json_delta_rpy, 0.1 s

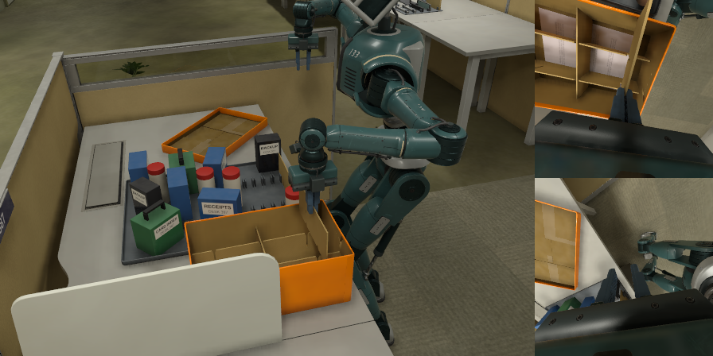R 274 -267 319, 1 0 -100, -100 0 -1, 26. L 260 525 228, 0 -1 -100, -96 -27 1, 2. Base. Camera 294 1526 949, 6 -84 -53, -100 -5 -4

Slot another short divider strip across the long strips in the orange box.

{"left": {"position": {"x": 0.1, "y": 0.2, "z": -7.6}, "grip": 0.00}}
